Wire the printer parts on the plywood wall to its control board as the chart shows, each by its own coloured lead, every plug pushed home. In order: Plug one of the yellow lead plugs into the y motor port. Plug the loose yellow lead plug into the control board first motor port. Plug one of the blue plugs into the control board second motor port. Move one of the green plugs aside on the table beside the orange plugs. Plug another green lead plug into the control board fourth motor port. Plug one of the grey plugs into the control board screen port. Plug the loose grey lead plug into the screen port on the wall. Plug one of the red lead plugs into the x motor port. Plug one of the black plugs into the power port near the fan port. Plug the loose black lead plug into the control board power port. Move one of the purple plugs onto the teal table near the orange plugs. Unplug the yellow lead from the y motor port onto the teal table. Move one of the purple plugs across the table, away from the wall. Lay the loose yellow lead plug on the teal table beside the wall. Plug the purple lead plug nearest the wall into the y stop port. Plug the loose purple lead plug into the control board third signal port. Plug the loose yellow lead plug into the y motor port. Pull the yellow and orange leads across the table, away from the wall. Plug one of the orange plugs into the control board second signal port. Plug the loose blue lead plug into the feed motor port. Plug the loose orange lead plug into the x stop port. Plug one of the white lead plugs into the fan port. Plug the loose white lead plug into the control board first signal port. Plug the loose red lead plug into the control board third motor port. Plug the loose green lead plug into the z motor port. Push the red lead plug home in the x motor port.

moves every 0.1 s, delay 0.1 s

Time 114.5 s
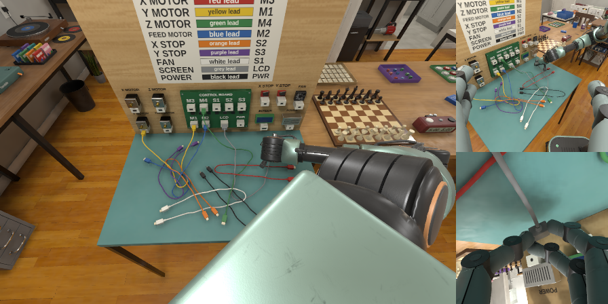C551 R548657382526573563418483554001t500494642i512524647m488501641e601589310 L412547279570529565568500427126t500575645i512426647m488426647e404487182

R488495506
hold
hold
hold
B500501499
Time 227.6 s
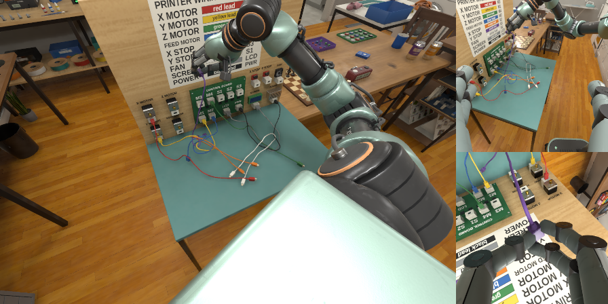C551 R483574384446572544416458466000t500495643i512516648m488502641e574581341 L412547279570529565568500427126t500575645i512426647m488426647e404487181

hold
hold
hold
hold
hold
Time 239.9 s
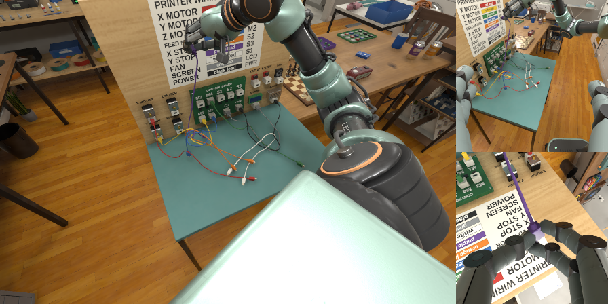C551 R480558384439561551420456458000t500496643i512516648m488502641e570579344 L412547279570529565568500427126t500575645i512426647m488426647e404487181

R501498498
hold
hold
R501498499
R501497499
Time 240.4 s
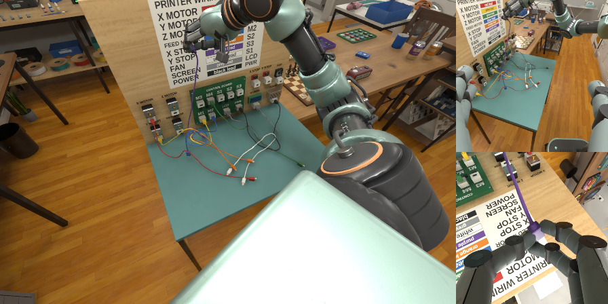C551 R480557384439561551421456458000t500496643i512516648m488502641e570579344 L412547279570529565568500427126t500575645i512426647m488426647e404487181

R501497498
hold
hold
hold
hold
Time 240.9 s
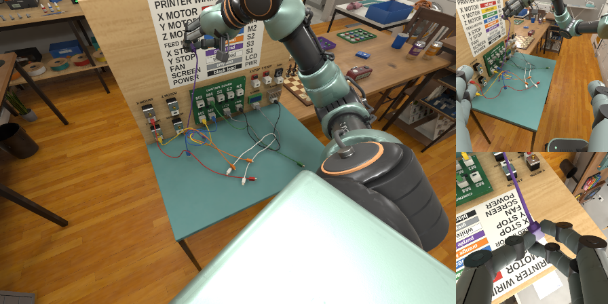C551 R480557384439561551421456458000t500496643i512516648m488502641e569579344 L412547279570529565568500427126t500575645i512426647m488426647e404487181

hold
hold
hold
hold
hold
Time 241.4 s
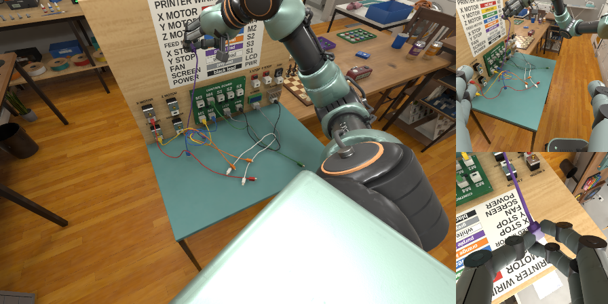C551 R480557384439561551421456458000t500496643i512516648m488501641e569579344 L412547279570529565568500427126t500575645i512426647m488426647e404487181

hold
hold
hold
hold
hold
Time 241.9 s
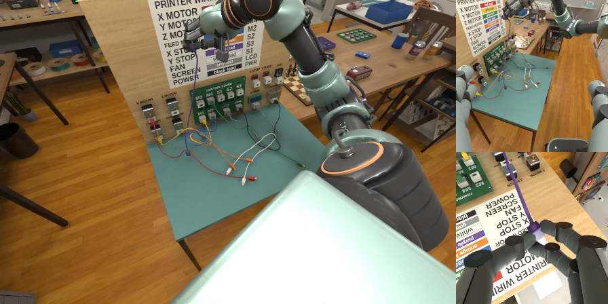C551 R480557384439561551421456458000t500496643i512516648m488501641e569579344 L412547279570529565568500427126t500575645i512426647m488426647e404487181

hold
hold
hold
hold
hold
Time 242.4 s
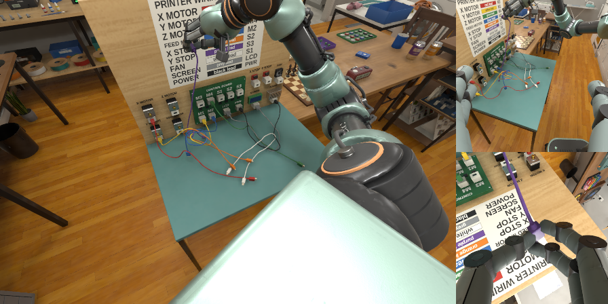C551 R480557384439561551421456458000t500496643i512516648m488501641e569579344 L412547279570529565568500427126t500575645i512426647m488426647e404487181

hold
hold
hold
hold
hold
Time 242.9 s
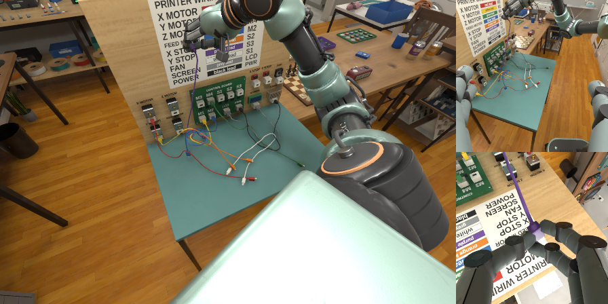C551 R480557384439561551421456458000t500496643i512516648m488501641e569579344 L412547279570529565568500427126t500575645i512426647m488426647e404487181

hold
hold
hold
hold
hold
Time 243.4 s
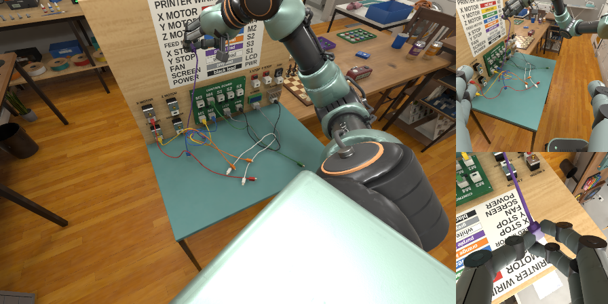C551 R480557384439561551421456458000t500496643i512516648m488501641e569579344 L412547279570529565568500427126t500575645i512426647m488426647e404487181

hold
hold
hold
hold
hold
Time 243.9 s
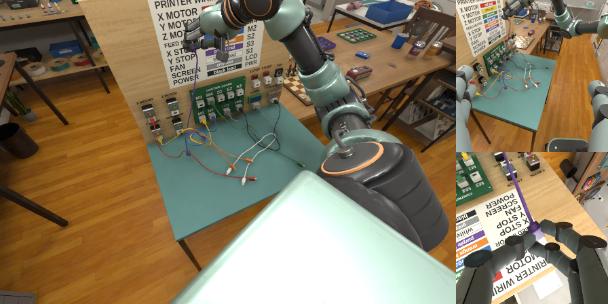C551 R480557384439561551421456458000t500496643i512516648m488501641e569579344 L412547279570529565568500427126t500575645i512426647m488426647e404487181

hold
hold
hold
hold
hold
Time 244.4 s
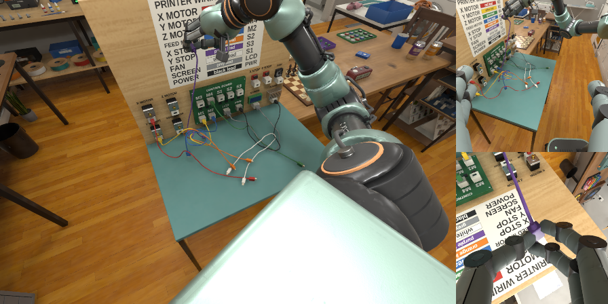C551 R480557384439561551421456458000t500496643i512516648m488501641e569579344 L412547279570529565568500427126t500575645i512426647m488426647e404487181

hold
hold
hold
hold
hold
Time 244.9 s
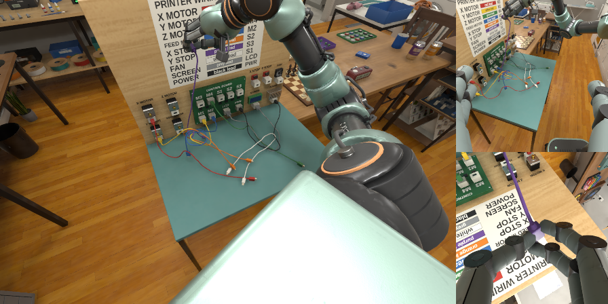C551 R480557384439561551421456458000t500496643i512516648m488501641e569579344 L412547279570529565568500427126t500575645i512426647m488426647e404487181

hold
hold
hold
hold
hold
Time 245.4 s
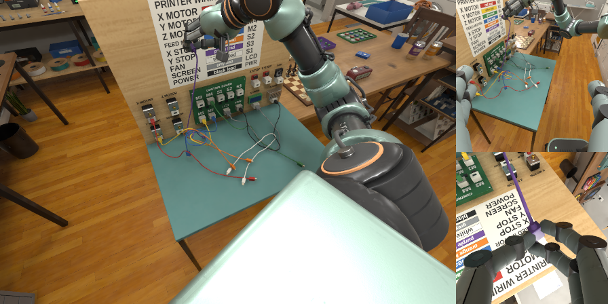C551 R480557384439561551421456458000t500496643i512516648m488501641e569579344 L412547279570529565568500427126t500575645i512426647m488426647e404487181

hold
hold
hold
hold
hold
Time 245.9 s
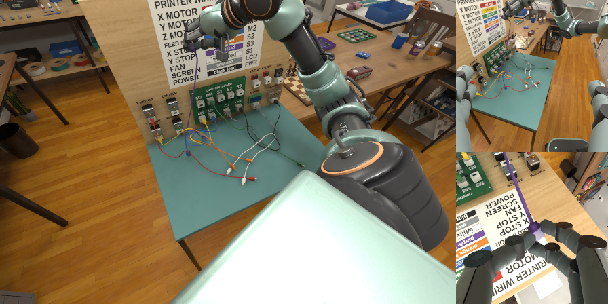C551 R480557384439561551421456458000t500496643i512516648m488501641e569579344 L412547279570529565568500427126t500575645i512426647m488426647e404487181

hold
hold
hold
hold
hold
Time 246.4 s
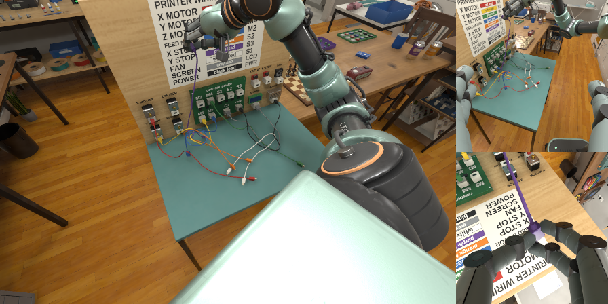C551 R480557384439561551421456458000t500496643i512516648m488501641e569579344 L412547279570529565568500427126t500575645i512426647m488426647e404487181

hold
hold
hold
hold
hold
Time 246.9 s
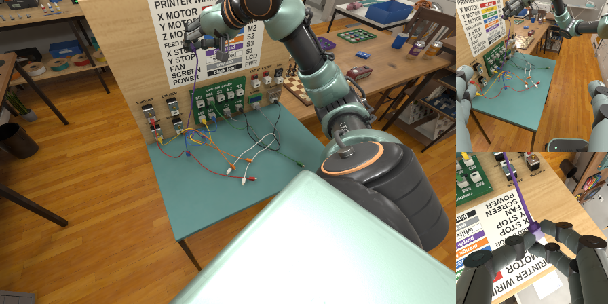C551 R480557384439561551421456458000t500496643i512516648m488501641e569579344 L412547279570529565568500427126t500575645i512426647m488426647e404487181

R501498499
R500496499
R500494499
R499493498
R499493498
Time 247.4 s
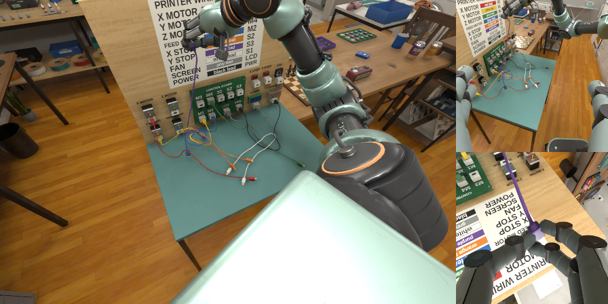C551 R479556384439561551421456458000t500496643i512516648m488501641e567580345 L412547279570529565568500427126t500575645i512426647m488426647e404487181

R499492498
R500493499
R500492499
R500493499
R500493498
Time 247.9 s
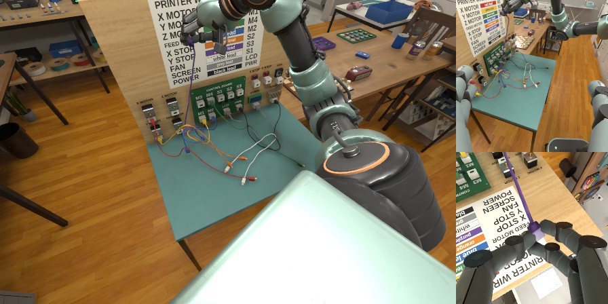C551 R479553384439561551421456458000t500496643i512516648m488501641e561581346 L412547279570529565568500427126t500575645i512426647m488426647e404487181

R500493498
R500492498
R500492499
R500493499
R500493499
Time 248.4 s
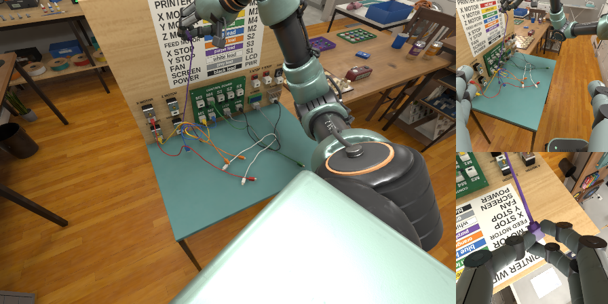C551 R478550384439561551421456458000t500496643i512516648m488501641e556581347 L412547279570529565568500427126t500575645i512426647m488426647e404487181

R500493498
R499493498
R500493498
R500493498
R500492498
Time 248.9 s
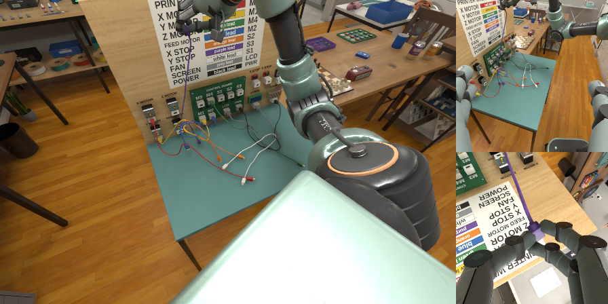C551 R477547384439561551421456458000t500496643i512517648m488501641e551580348 L412547279570529565568500427126t500575645i512426647m488426647e404487181

R500493499
hold
hold
hold
hold
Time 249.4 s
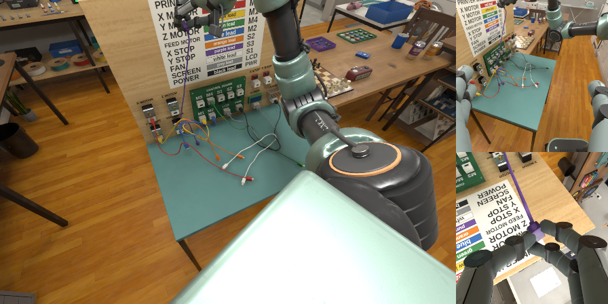C551 R477545384439561551421456458000t500496643i512517648m488501641e548580349 L412547279570529565568500427126t500575645i512426647m488426647e404487181

hold
hold
hold
hold
hold
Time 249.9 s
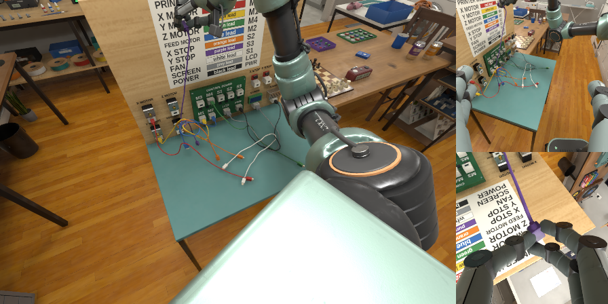C551 R477545384439561551421456458000t500496643i512517648m488501641e548580349 L412547279570529565568500427126t500575645i512426647m488426647e404487181

hold
hold
hold
hold
hold
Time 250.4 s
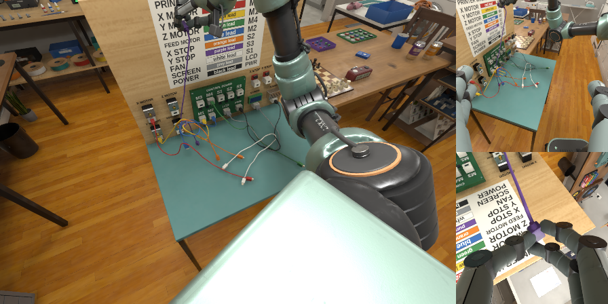C551 R477545384439561551421456458000t500496643i512517648m488501641e548580349 L412547279570529565568500427126t500575645i512426647m488426647e404487181

hold
hold
hold
hold
hold
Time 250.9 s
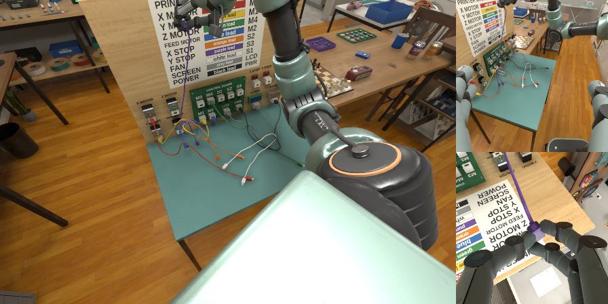C551 R477545384439561551421456458000t500496643i512517648m488501641e548580349 L412547279570529565568500427126t500575645i512426647m488426647e404487181

hold
hold
hold
hold
hold
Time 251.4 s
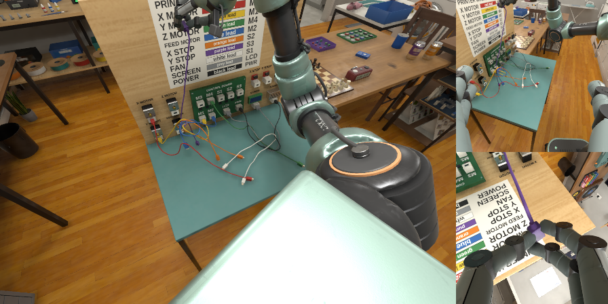C551 R477545384439561551421456458000t500496643i512517648m488501641e548580349 L412547279570529565568500427126t500575645i512426647m488426647e404487181

hold
hold
hold
hold
hold
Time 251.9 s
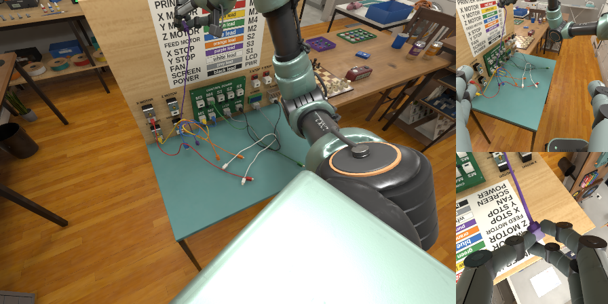C551 R477545384439561551421456458000t500496643i512517648m488501641e548580349 L412547279570529565568500427126t500575645i512426647m488426647e404487181

hold
hold
hold
hold
hold
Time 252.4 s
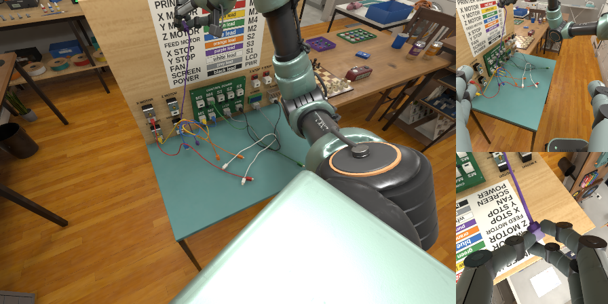C551 R477545384439561551421456458000t500496643i512517648m488501641e548580349 L412547279570529565568500427126t500575645i512426647m488426647e404487181

hold
hold
hold
hold
hold
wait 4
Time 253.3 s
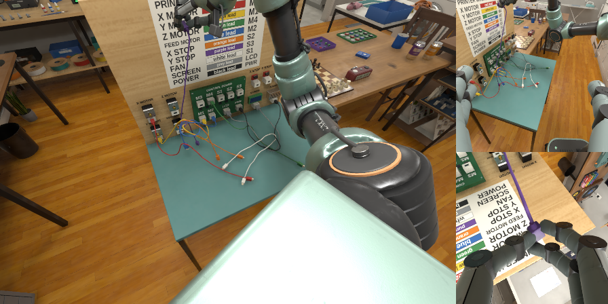C551 R477545384439561551421456458000t500496643i512517648m488501641e548580349 L412547279570529565568500427126t500575645i512426647m488426647e404487181

hold
hold
hold
hold
hold
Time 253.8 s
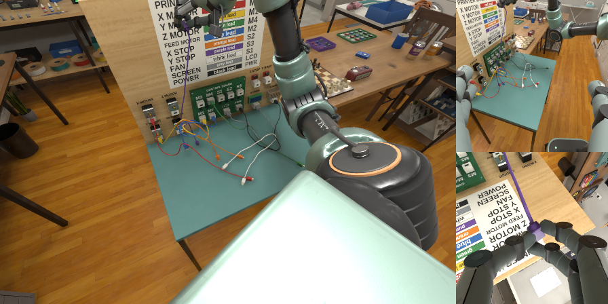C551 R477545384439561551421456458000t500496643i512517648m488501641e548580349 L412547279570529565568500427126t500575645i512426647m488426647e404487181

hold
hold
hold
hold
hold
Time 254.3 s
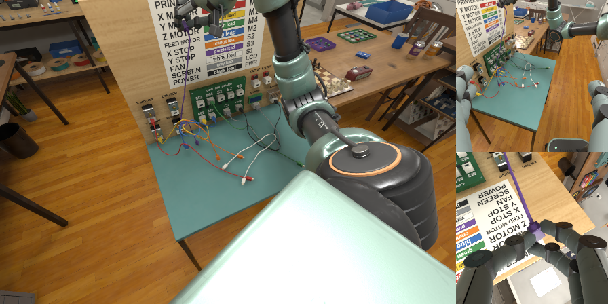C551 R477545384439561551421456458000t500496643i512517648m488501641e548580349 L412547279570529565568500427126t500575645i512426647m488426647e404487181

hold
hold
hold
hold
hold
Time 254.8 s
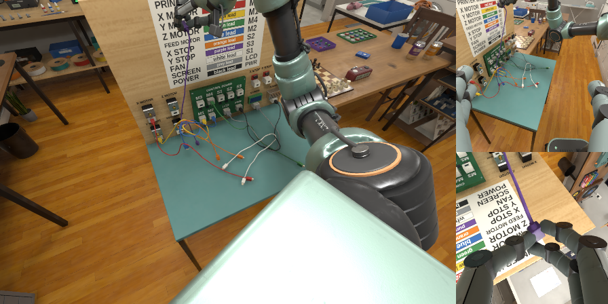C551 R477545384439561551421456458000t500496643i512517648m488501641e548580349 L412547279570529565568500427126t500575645i512426647m488426647e404487181

hold
hold
hold
hold
hold
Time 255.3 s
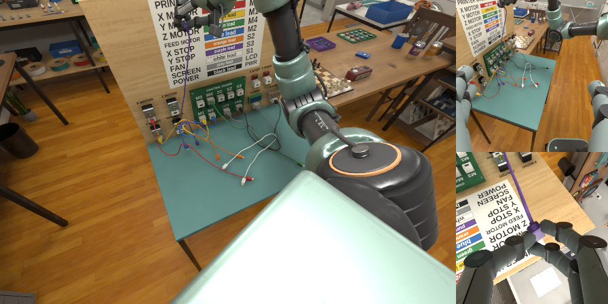C551 R477545384439561551421456458000t500496643i512517648m488501641e548580349 L412547279570529565568500427126t500575645i512426647m488426647e404487181

hold
hold
hold
hold
hold
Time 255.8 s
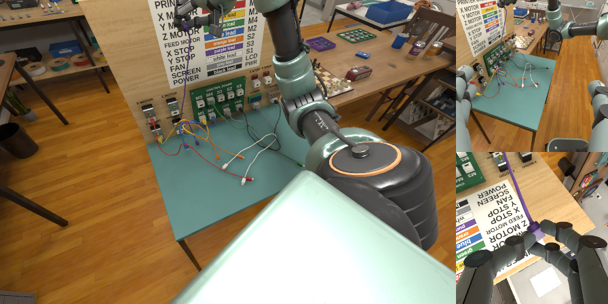C551 R477545384439561551421456458000t500496643i512517648m488501641e548580349 L412547279570529565568500427126t500575645i512426647m488426647e404487181

hold
hold
hold
hold
hold
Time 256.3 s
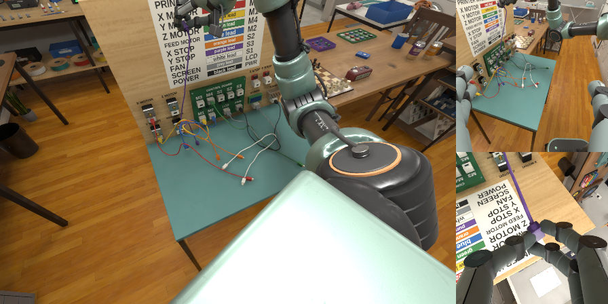C551 R477545384439561551421456458000t500496643i512517648m488501641e548580349 L412547279570529565568500427126t500575645i512426647m488426647e404487181

hold
hold
hold
hold
hold
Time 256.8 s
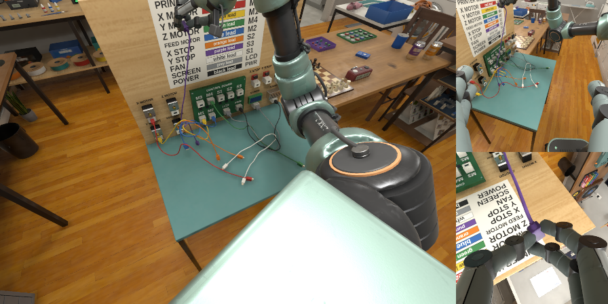C551 R477545384439561551421456458000t500496643i512517648m488501641e548580349 L412547279570529565568500427126t500575645i512426647m488426647e404487181

hold
hold
hold
hold
hold
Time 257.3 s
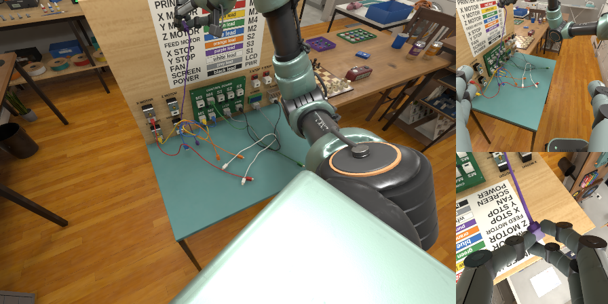C551 R477545384439561551421456458000t500496643i512517648m488501641e548580349 L412547279570529565568500427126t500575645i512426647m488426647e404487181

hold
hold
hold
hold
hold
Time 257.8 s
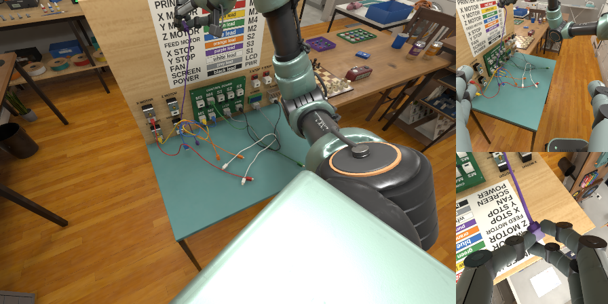C551 R477545384439561551421456458000t500496643i512517648m488501641e548580349 L412547279570529565568500427126t500575645i512426647m488426647e404487181

hold
hold
hold
hold
hold
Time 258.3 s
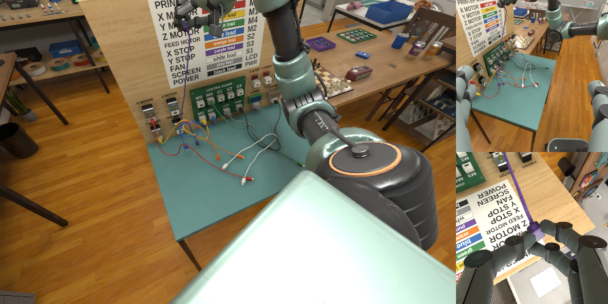C551 R477545384439561551421456458000t500496643i512517648m488501641e548580349 L412547279570529565568500427126t500575645i512426647m488426647e404487181

hold
hold
hold
hold
hold
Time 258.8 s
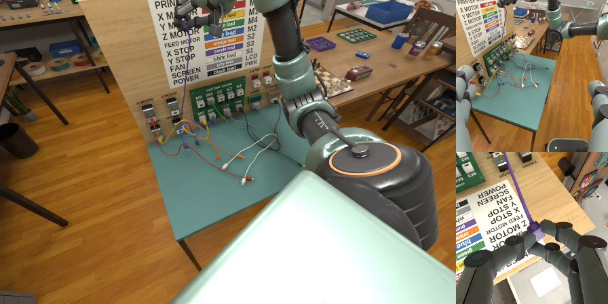C551 R477545384439561551421456458000t500496643i512517648m488501641e548580349 L412547279570529565568500427126t500575645i512426647m488426647e404487181

hold
hold
hold
hold
hold
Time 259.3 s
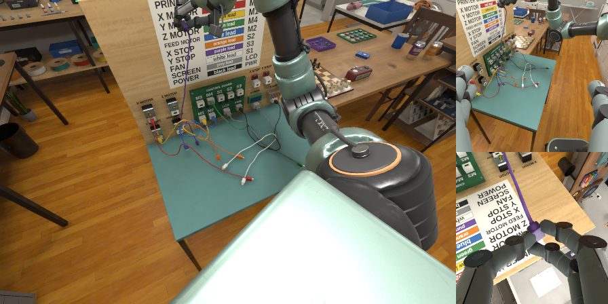C551 R477545384439561551421456458000t500496643i512517648m488501641e548580349 L412547279570529565568500427126t500575645i512426647m488426647e404487181

hold
hold
hold
hold
hold
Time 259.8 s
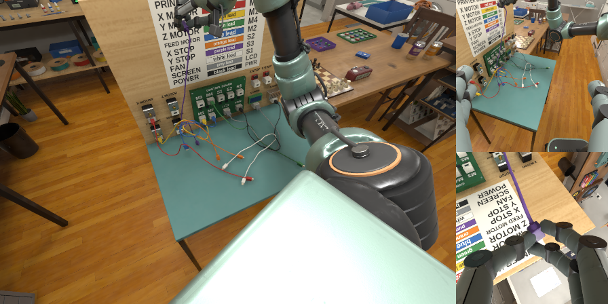C551 R477545384439561551421456458000t500496643i512517648m488501641e548580349 L412547279570529565568500427126t500575645i512426647m488426647e404487181

hold
hold
hold
hold
hold
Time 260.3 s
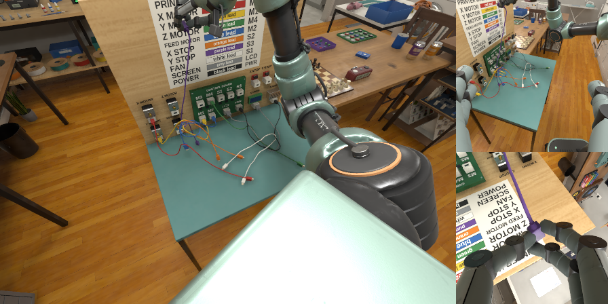C551 R477545384439561551421456458000t500496643i512517648m488501641e548580349 L412547279570529565568500427126t500575645i512426647m488426647e404487181

hold
hold
hold
hold
hold
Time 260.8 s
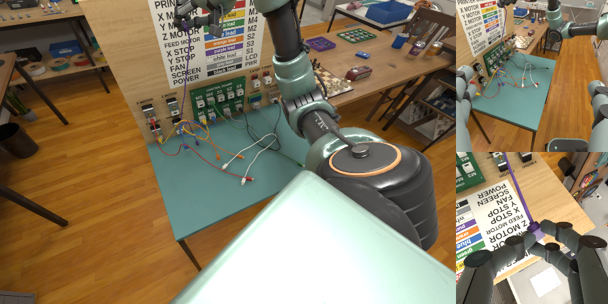C551 R477545384439561551421456458000t500496643i512517648m488501641e548580349 L412547279570529565568500427126t500575645i512426647m488426647e404487181

hold
hold
hold
hold
hold
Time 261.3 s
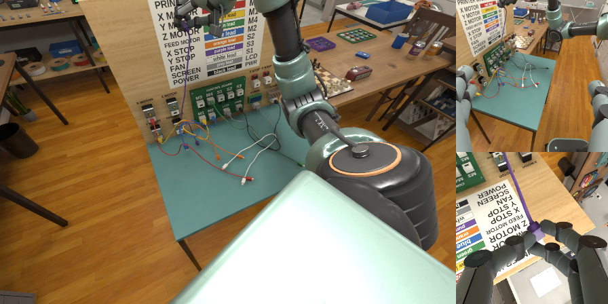C551 R477545384439561551421456458000t500496643i512517648m488501641e548580349 L412547279570529565568500427126t500575645i512426647m488426647e404487181

hold
hold
hold
hold
hold
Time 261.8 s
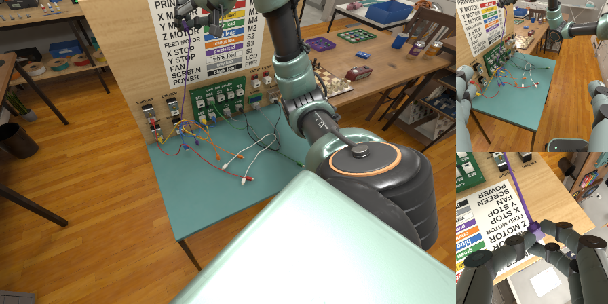C551 R477545384439561551421456458000t500496643i512517648m488501641e548580349 L412547279570529565568500427126t500575645i512426647m488426647e404487181

hold
hold
hold
hold
hold
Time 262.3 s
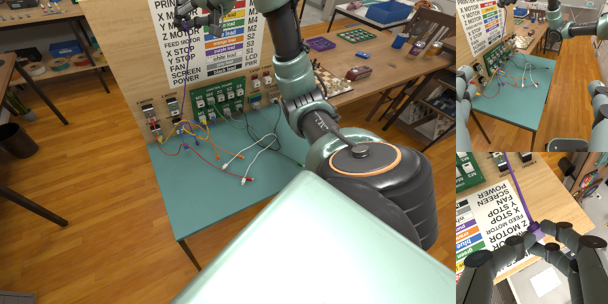C551 R477545384439561551421456458000t500496643i512517648m488501641e548580349 L412547279570529565568500427126t500575645i512426647m488426647e404487181

hold
hold
hold
hold
hold
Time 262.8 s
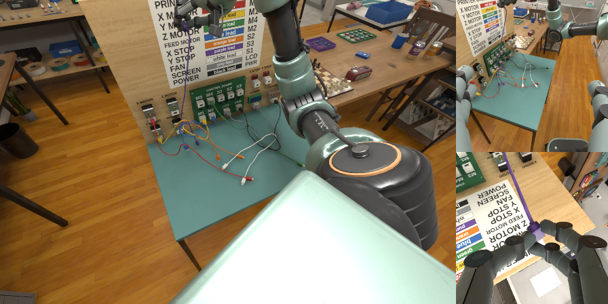C551 R477545384439561551421456458000t500496643i512517648m488501641e548580349 L412547279570529565568500427126t500575645i512426647m488426647e404487181

hold
R501497498
R501495498
R500493498
R500492498
